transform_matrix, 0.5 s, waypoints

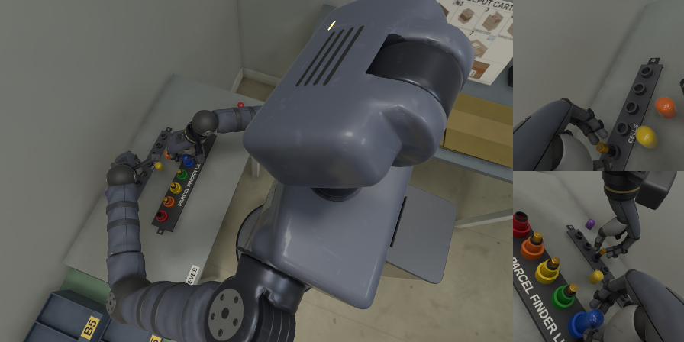R 475 -60 931, 0 0 -100, 86 51 0, 26, tips 15 26 124, 24 67 126, 6 68 125, -10 40 66, -22 40 59. L 604 49 913, 0 0 -100, -87 50 0, 22, tips 15 -29 124, 24 -65 125, 6 -65 125, -10 -40 66, -22 -39 59. Base. Camera 96 153 1777, 14 -31 -94, -90 -44 0
right matrix: -0.506 0.863 0.000 0.475 0.863 0.506 0.004 -0.060 0.003 0.002 -1.000 0.931; gripper: 0.026; thumb: 0.015 0.026 0.124; index: 0.024 0.067 0.126; middle: 0.006 0.068 0.125; ring: -0.010 0.040 0.066; little: -0.022 0.040 0.059
left matrix: -0.500 -0.866 0.004 0.604 -0.866 0.500 0.002 0.049 -0.004 -0.002 -1.000 0.913; gripper: 0.022; thumb: 0.015 -0.029 0.124; index: 0.024 -0.065 0.125; middle: 0.006 -0.065 0.125; ring: -0.010 -0.040 0.066; little: -0.022 -0.039 0.059
base: 0.000 0.000 0.000

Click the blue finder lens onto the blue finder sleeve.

right matrix: -0.506 0.862 0.001 0.475 0.862 0.506 0.004 -0.060 0.003 0.003 -1.000 0.929; gripper: 0.019; thumb: 0.015 0.032 0.123; index: 0.024 0.064 0.125; middle: 0.006 0.065 0.124; ring: -0.010 0.040 0.065; little: -0.021 0.040 0.059
left matrix: -0.500 -0.866 0.004 0.604 -0.866 0.500 0.002 0.049 -0.004 -0.002 -1.000 0.912; thumb: 0.015 -0.028 0.124; index: 0.024 -0.066 0.125; middle: 0.006 -0.066 0.125; ring: -0.009 -0.041 0.066; little: -0.022 -0.040 0.059
